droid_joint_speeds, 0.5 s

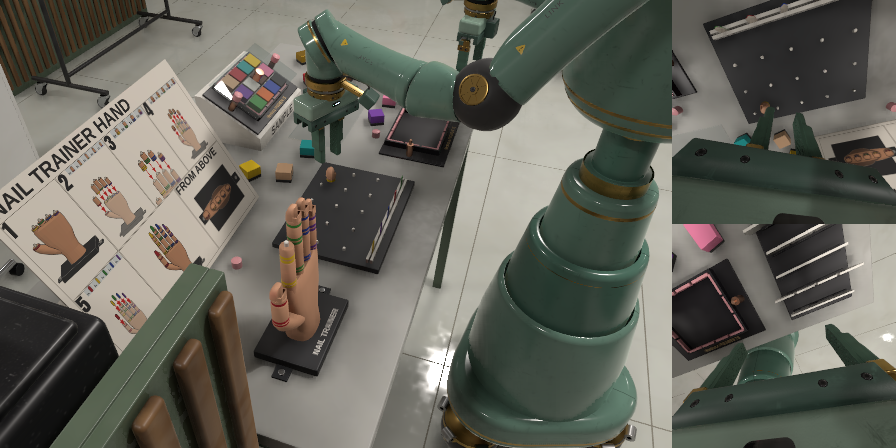R joints 6 -1 -9 100 48 -132 57, 366 -189 107, 0 0 -100, 0 -100 0, 110. L joints 30 22 -26 73 68 -114 36, 472 280 111, -2 -1 -100, 30 95 -1, 28. Torso joints 498. Base. Camera 46 1017 693, 36 -65 -67, -87 -49 1

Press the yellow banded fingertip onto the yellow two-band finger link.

[0.00, 0.00, 0.00, 0.00, 0.00, 0.00, 0.00, 0.00, 0.12, -0.23, -0.11, -0.44, -0.30, 0.35, 0.07, 0.75, 0.000, 0.000, 0.000, 0.000]
